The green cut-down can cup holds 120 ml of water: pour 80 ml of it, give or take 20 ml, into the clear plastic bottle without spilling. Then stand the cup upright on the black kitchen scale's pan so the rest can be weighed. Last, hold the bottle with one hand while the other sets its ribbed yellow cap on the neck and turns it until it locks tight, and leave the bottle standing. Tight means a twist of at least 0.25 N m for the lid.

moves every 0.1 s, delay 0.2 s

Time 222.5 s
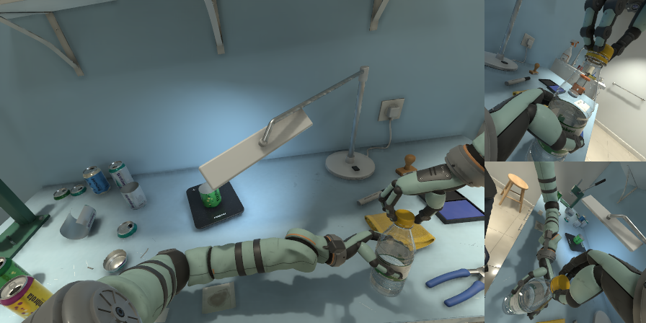C534 R561585323500600500412500548023t509522604i518556605m503558605e591558245 L563615321579525444442500418051t512492604i517427607m504431605e442608319

hold
R500498498500502500500t509531487
R500498498500511500500
R500498499500518500500
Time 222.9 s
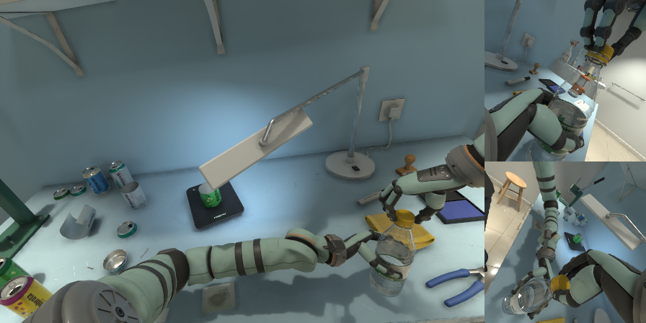C534 R561585324500600500413500549023t509522604i518556605m503558605e591558244 L563615321579525444442500418051t512492604i517427607m504431605e442608319

R500498499500513500500
Rt510531487 Lt501487499i500505499m500509498
hold
hold
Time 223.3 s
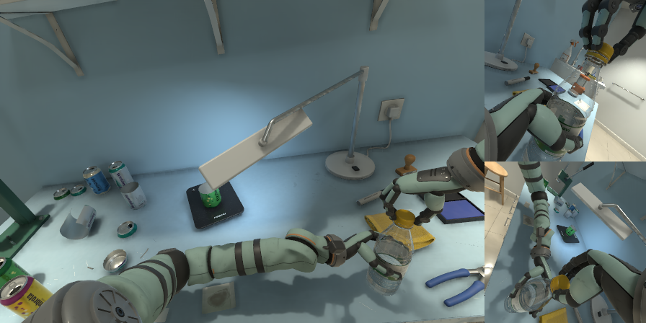C534 R561585324500600500422500563023t510522604i518556605m503558605e594558242 L563615321579525444442500418049t510492604i517427607m504433605e442608319

R500498498501508500500
R500498498501515500500 Lt502488499i500505500m500510498
R500498498500511500500
hold
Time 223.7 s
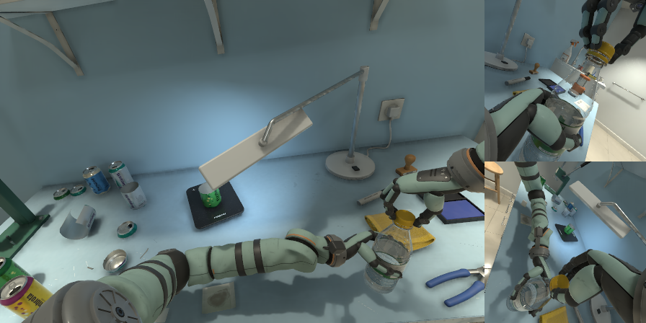C534 R561585324500600500428500569023t513521604i518556605m503557605e595558240 L563615321579525444442500418043t511488604i517430606m504435605e442608319

hold
R500498499500508500500 Lt503488499i500503500
R500498499500515500500
R500498498500511500500
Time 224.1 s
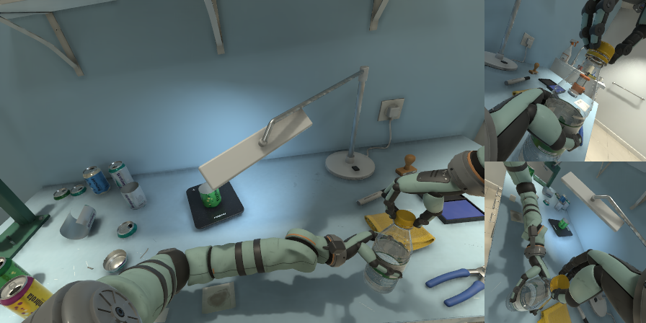C534 R561585324500600500433500574023t511521604i518556605m503558605e596558239 L563615321579525444442500419042t511488604i518431606m504436605e442608319

hold
hold
hold
Lt502484498i500505500m500510497
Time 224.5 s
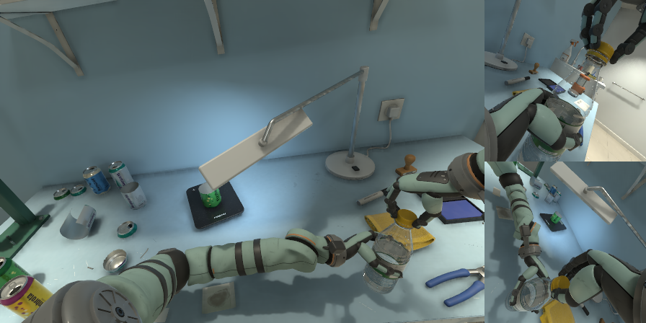C534 R561584324499600500443500582022t512521604i518554605m503558605e597557238 L563615321579525444442500419042t512488604i518431606m504436605e442608319

L501498498
Rt509532486 L502498497t503484498
L503498497m500511497
L504499497
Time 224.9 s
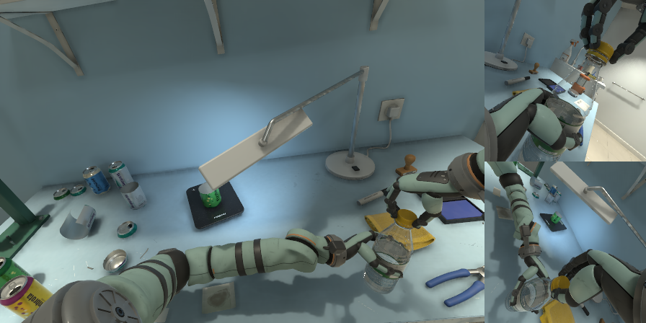C534 R561584324499600500443500582022t512521604i518554605m503558605e597557238 L564615320579525444442500418041t513487604i518432606m504436605e443608319

L504499497
L503499497
L502498497
hold
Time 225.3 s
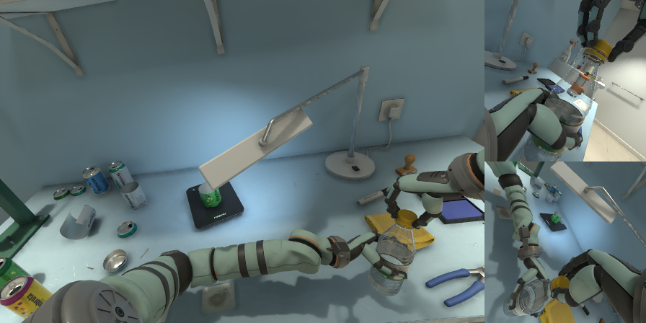C534 R561585324500600500443500582022t513522604i518554605m503558605e597557238 L565615320579525444442500418041t513487604i518432606m504436606e444609318

L501499498
hold
hold
Rt505524491i499487495m501490497
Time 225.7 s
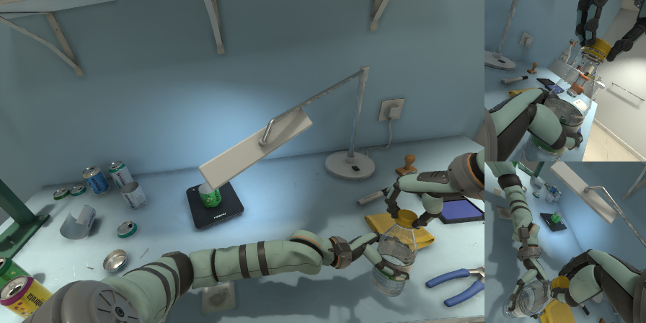C534 R561585324500600500443500582022t514522604i518554605m503558605e597557238 L566615319579525444442500418041t513487604i517432606m504436606e444609318

Rt502508498i499495499m500497499
Rt500499500i500501500m500501500
Rt501499500i500501500m500501500
Rt501500500i500502500m500502500
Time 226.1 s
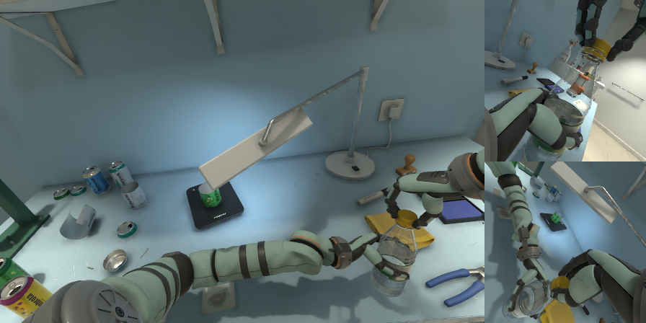C534 R561585324500600500443500582024t513520604i518555605m503558605e597557238 L566615319579525444442500418041t513487604i517432606m504436606e444610318

Rt501499500i500503500m500502500
Rt501495500i500506500m500506500
Rt501491499i500510500m500509500
Rt500491499m501506500
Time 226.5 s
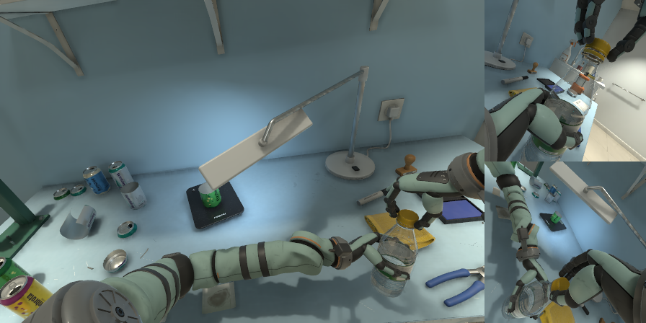C534 R561584324500600500443500582029t513517605i518558605m503561605e597557238 L566615319579525444442500418041t514487604i517432606m504436606e445610317

Rt500496500
Rt499500500
hold
hold
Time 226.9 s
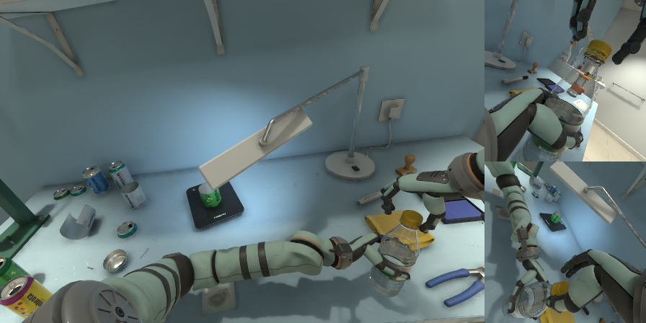C534 R561584324500600500443500582046t513509604i518567605m503568605e597557238 L566616319579525444443500418040t514487604i517432606m504437606e445610317

hold
R500495498t500499501i500503501m500502500 Lt501492499i500502500m500506498
R500491498 Lt499500500i500501500m500501500
R499487499t500499500i500502500 Lt500501500i500499500m500499500
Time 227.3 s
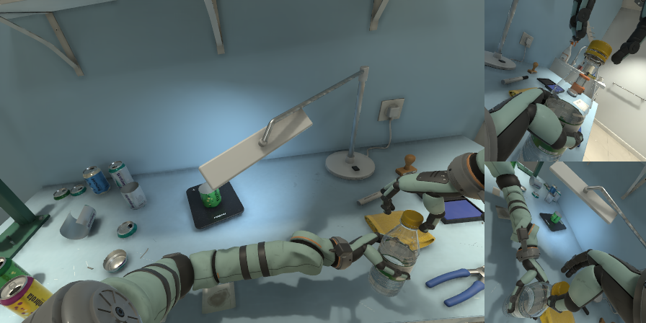C534 R561584324500600500443500582045t512510604i518567605m504568605e597557238 L566616319579525444443500418041t514487604i517432606m504437606e445610317

R499485499500499499500 Lt500501500i500498500m500498500
R499487497500493500500 Lt500501500i500497500m500498500
R499490496500488500500 Lt500501500i500497500m500498500
R499494496500485500500 Lt500508501i500492500m500488500
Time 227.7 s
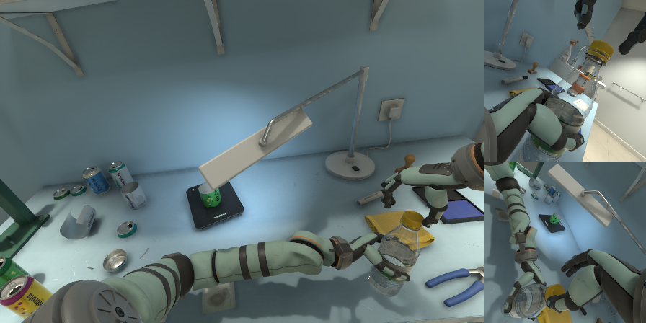C534 R561579324500600500441500581048t512509604i518570605m504570605e597554239 L566615319579525444443500418046t514491604i517430606m504434606e445610317

R499497496500483500500 Lt500515500i500485499m500484499
R499498496500482500500 L499498498499500498500t499517499i500485498m500485499
R499498496500482500500 L499497498498500496500t499509500i500494500
R499498496500483500500 L499496497497500495500t499502500i500501500
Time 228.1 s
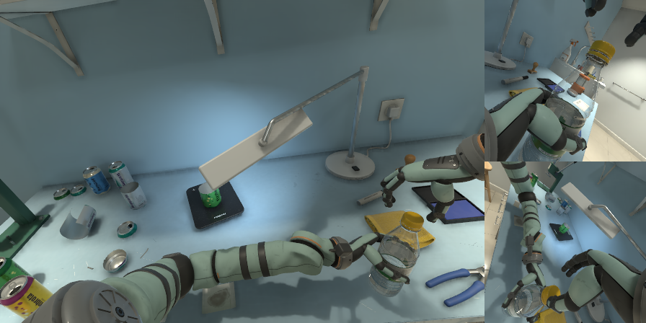C534 R560578322500600500424500565048t512509604i518570605m504570605e594554242 L566615319579525444443500418070t514502604i518417605m504421606e444610317

R498498496500484500500 L500495496495500494500t500498501i500503501
R499498496500488500500 L499495496495500493500
R499498497500493500500 L499496496496500493500t500497501i500503501m500502500
R500498498500497500500 L499496497497500495500t500493502i500506502m500504501
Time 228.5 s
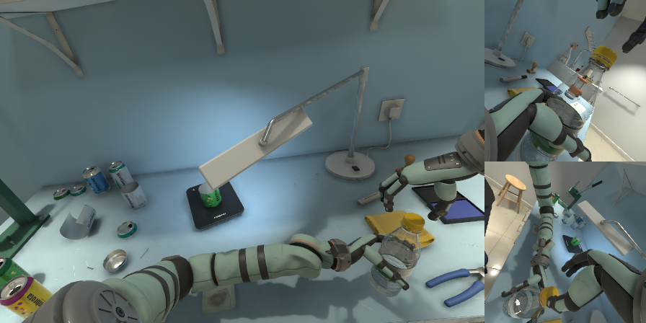C534 R560577321500600500410500544048t512509604i518570605m504570605e591554245 L566614318581515443443500418080t512507604i517415605m504416605e444611316

R500499498 L500497498498500497500t500491502i500507502
L500497498t501494501i500504501m500502500
Li500504500m500501500
Lt501497501i500504500
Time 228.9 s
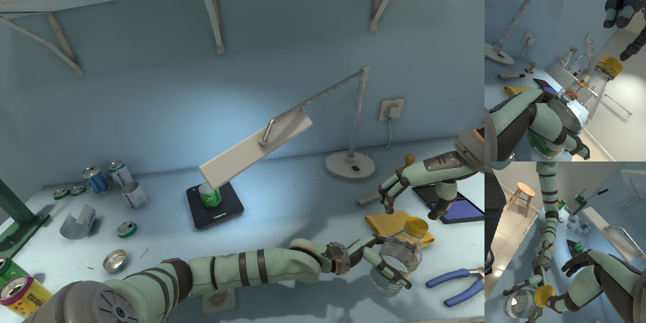C534 R560578321500600500408500540048t512509604i518570605m504570605e590554245 L565613318582507443443500418073t512504605i518417606m504419606e444612315

Lm500501500
Lt500499500
L499498499499500499500t500492501i500505500m500503500
L498499500499500498500t500485501i500509500m500505499
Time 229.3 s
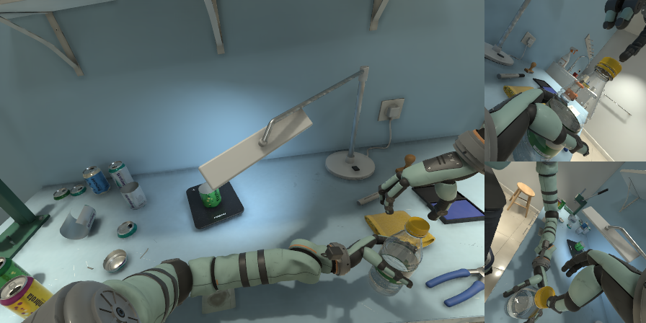C534 R560578321500600500408500540048t512509604i518570605m504570605e590554245 L565613318582507443443500418069t513501606i517421606m504420606e444612315

L497499501498500497500i500509501m500505500
L496499501498500496500t501488499i500509500m500505499
L497499500498500497500t501490499i500510500m500504500
L498499500499500498500t501491499m500504500
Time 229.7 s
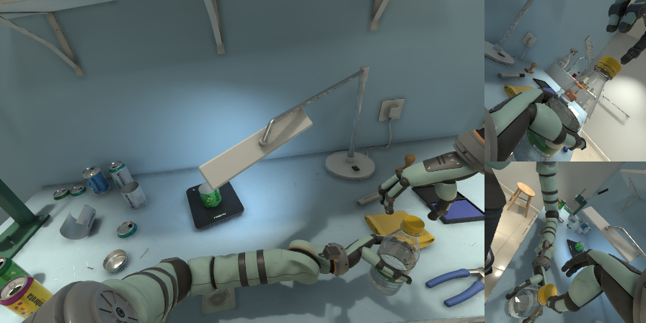C534 R560578321500600500408500540048t512509604i518570605m504570605e591554245 L564613318582503443443500418055t512493606i518425606m504425605e443611316

Lt500490498i500511499m500505500
Lt500489498i500511499m500506500
R500501498 Lt500487497i499513498m500507499
R500504498 Lt500485497i499514498m500508499
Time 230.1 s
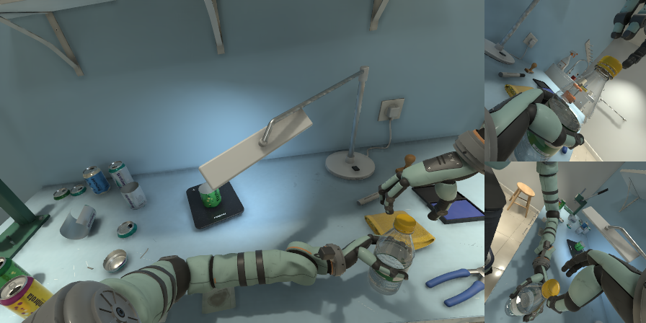C534 R560578321500600500408500540048t512509604i518570605m504570605e591554245 L564613319582500443443501418045t513488605i518430606m504431605e442610316

R500509499
R499512499
R500511498
R500507498
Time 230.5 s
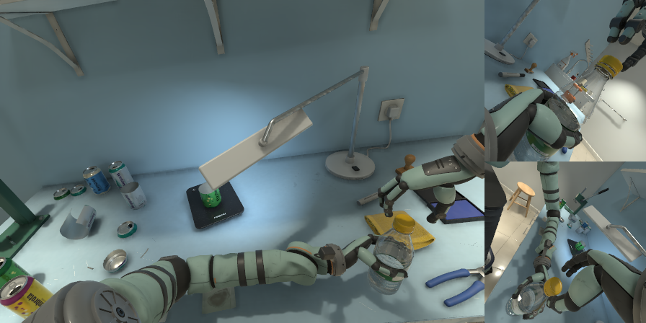C534 R560581321499600500408500540048t512509604i518570605m504570605e591556245 L564613319582500443443501418039t513486604i518434605m504435605e442610316

R500504498
hold
hold
R500499499
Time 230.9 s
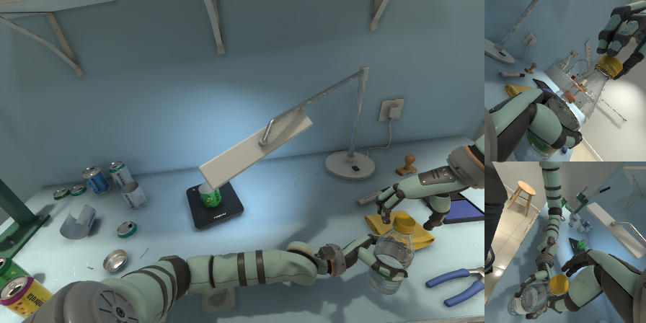C534 R560584321500600500408500540048t512509604i518570605m504570605e591558244 L564613319582500443443501418039t513486604i518434605m504435605e442610316

hold
hold
hold
Rt500506500i500495500m500495500
